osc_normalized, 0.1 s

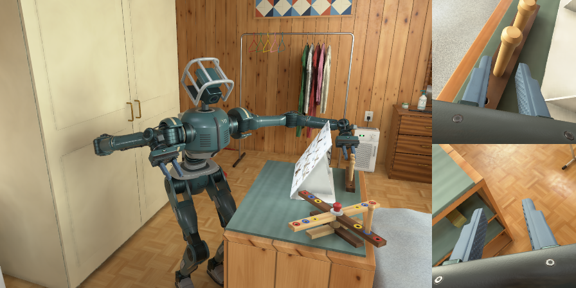R 415 -379 1024, 81 7 -58, 8 -100 0, 41. L 549 544 948, 64 -51 -57, -62 -78 0, 29. Base. Camera 1511 -894 1544, -80 52 -31, 55 84 -1

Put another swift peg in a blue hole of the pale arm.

[0.000, 0.000, 0.000, 0.000, 0.000, 0.000, 0.25, 0.034, -0.025, -0.018, 0.000, 0.000, 0.000, 0.48, 0.000, 0.000, 0.000]
